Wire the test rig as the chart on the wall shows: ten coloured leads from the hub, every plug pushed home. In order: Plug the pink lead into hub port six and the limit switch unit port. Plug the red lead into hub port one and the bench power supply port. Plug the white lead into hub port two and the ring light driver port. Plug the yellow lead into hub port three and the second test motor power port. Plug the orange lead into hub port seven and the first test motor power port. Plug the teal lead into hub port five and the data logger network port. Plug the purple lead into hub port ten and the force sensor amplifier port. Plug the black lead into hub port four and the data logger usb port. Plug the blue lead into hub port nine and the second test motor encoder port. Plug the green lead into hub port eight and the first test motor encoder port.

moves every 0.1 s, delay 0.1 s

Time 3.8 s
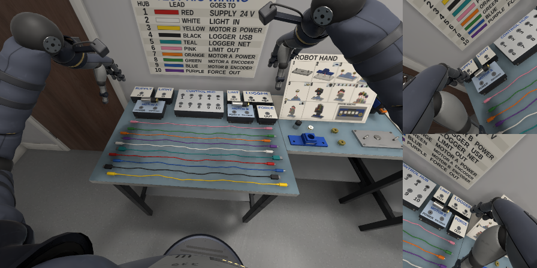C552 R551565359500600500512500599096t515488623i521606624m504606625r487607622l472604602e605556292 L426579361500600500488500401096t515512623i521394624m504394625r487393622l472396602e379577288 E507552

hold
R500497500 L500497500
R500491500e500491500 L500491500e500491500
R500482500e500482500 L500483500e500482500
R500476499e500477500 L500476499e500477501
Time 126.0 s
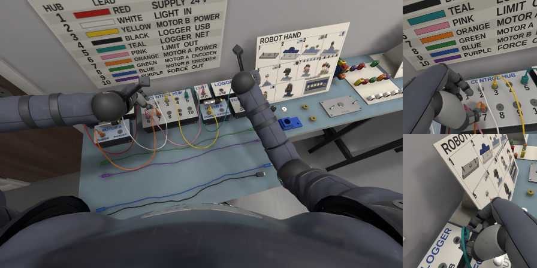C563 R540630384479579557595503531004t515533624i516561626m507544565r490542558l478541553e565616280 L445619343534592519538504408013t515473624i515433625m506457574r490460566l479461560e369555278 E500563

R502512509496508495500e500488519 L482494488497518502500
R502514506497505497500e500492512 L483495488497518502500
R502515503e500498504 L483495488498518501500
R501515501e500501499 L484495489498516501500
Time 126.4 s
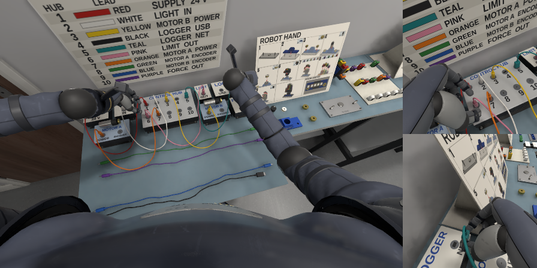C563 R541635386486582556597500525004t515533624i516561626m507544565r490542558l478541553e565612285 L438617338535593507516502401013t515473624i515433625m506457574r490460566l479461560e362549264 E500563

R500514499500500500500 L486496490498514501500
R500509499 L490497493499511501500
R500505500 L495499497
hold
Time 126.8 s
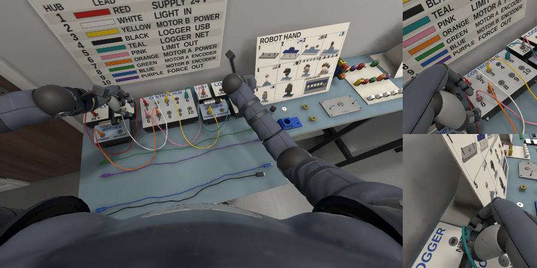C563 R541639386486582556597500525004t515533624i516561626m507544565r490542558l478541553e565613285 L434615334534594501500500400013t515473624i515433625m506457574r490460566l479461560e360548257 E500563

R500500500
hold
hold
R499501506500501500500
R498502512500502500500
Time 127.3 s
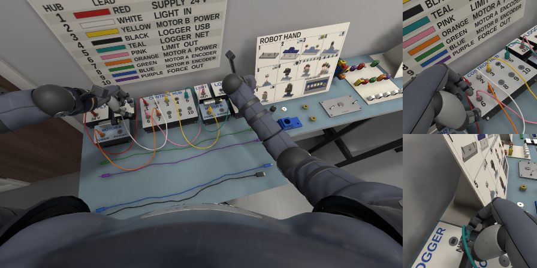C563 R541639386486582556597500525004t515533624i516561626m507544565r490542558l478541553e564613285 L434616334534594500500500400013t515473624i515433625m506457574r490460566l479461560e360548257 E500563

R497502514
R497503514500502500500t501505499i501492498
R499504511
R499504508
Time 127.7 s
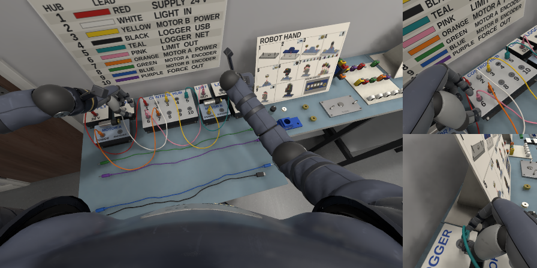C563 R540641392487582556598500522005t515532624i516560626m507544565r490542558l478541553e560610289 L434616334534594500501500400013t515473624i515433625m506457574r490460566l479461560e360548257 E500563

R500506504500501500500
R500506502
R500505501
R499504500
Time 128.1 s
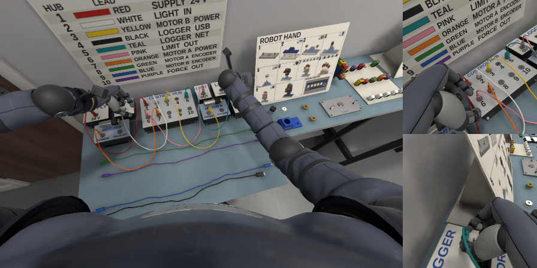C563 R539643394488582556598500521005t515532625i516560626m507544565r490542558l478541553e558610290 L434616334534594500501500400013t515473624i515433625m506457574r490460566l479461560e360548257 E500563

R499504500
R500504500
R500503500
R500503499
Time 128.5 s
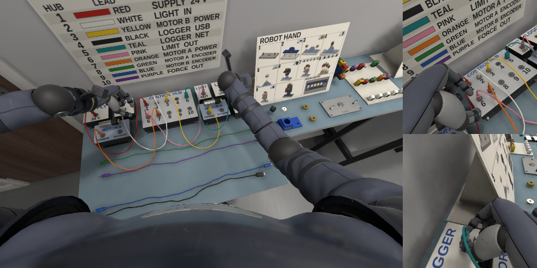C563 R539645394488582556598500521005t515532625i516560626m507544565r490542558l478541553e558610290 L434616334534594500500500400013t515473624i515433625m506457574r490460566l479461560e360548257 E500563

R500503499
hold
Rt500508498i501491498
Rt500510497i501490497m500501499r500501499l501501499
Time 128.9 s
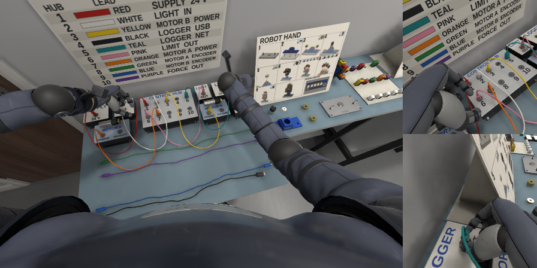C563 R539645394488582556598500521005t515532625i516559626m507544565r490542558l478541553e558610290 L434616334534594500501500400013t515473624i515433625m506457574r490460566l479461560e360548257 E500563

Rt501514496i502486495
R500502500t502523491i504477490r500500499
R500503500t504533485i507468483
R500506501t504534485i506467483m500500499r500500499
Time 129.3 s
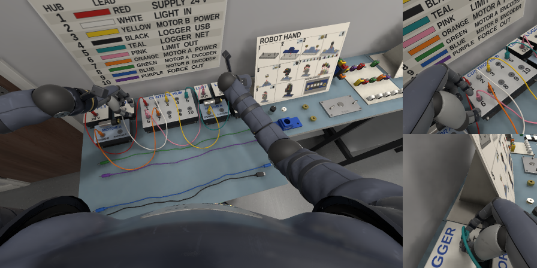C563 R539646394488582556598500521004t515533624i518558626m507545564r490543557l479542552e558610290 L434616334534594500501500400013t515473624i515433625m506457574r490460566l479461560e360548257 E500563

R501509501i504467482l500500499
R501512500r500501499
R500514499
R500513500
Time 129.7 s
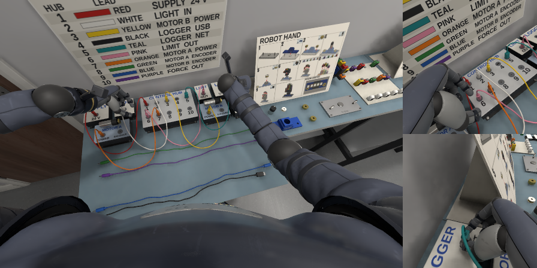C563 R539648394488581557598500521003t515533624i516558625m507545563r490543557l478542551e557610290 L434615335534594501501500400013t515473624i515433625m506457574r490460566l479461560e360548258 E500563

hold
hold
R500505501
R501501501
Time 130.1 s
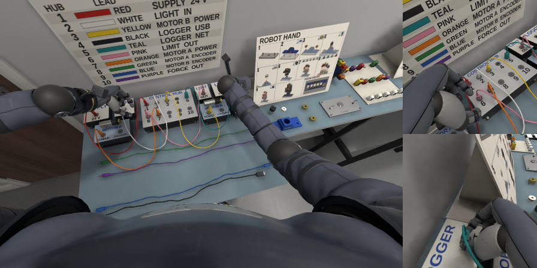C563 R539648394488581557598500521003t516533624i516558625m507545563r490543556l478542551e557610290 L434615335534594501501500400013t515473624i515433625m506457574r490460566l479461560e360548258 E500563

R500499501
R500497501
hold
Rt503527489i505473488m500500499r500500499
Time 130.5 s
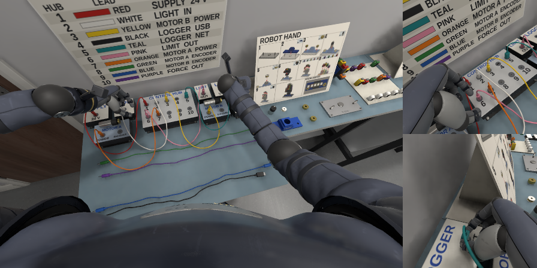C563 R539648394488582556598500521004t515533624i516558625m507545563r490543556l478542551e557610290 L434616334534594500500500400013t515473624i515433625m506457574r490460566l479461560e360548257 E500563

R500497500t503528489i505472487
Rt504531487i506469485
Rt505534484i507466482
hold
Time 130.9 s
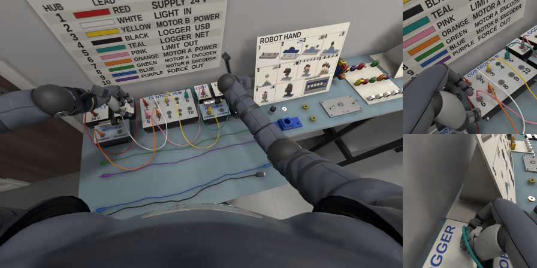C563 R539647393488582556598500521004t514533624i516558626m507545563r490543556l478542551e557610289 L434616334534594500500500400013t515473624i515433625m506457574r490460566l479461560e360547257 E500563

hold
Re500500500 Le500507497
Re503498502 Le500511496
hold
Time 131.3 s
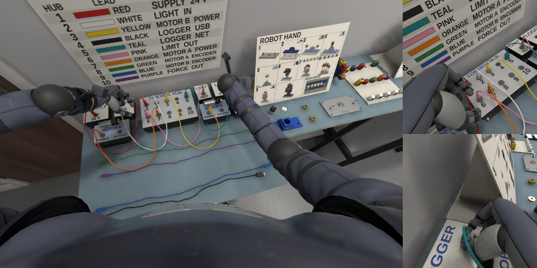C563 R539647394488582556598500521003t514533624i516558626m507545563r490543556l478542551e558610290 L434616334534594500501500400013t515473624i515433625m506457574r490460566l479461560e360550256 E500563

Le501509497
hold
Le500509496
Le501510497
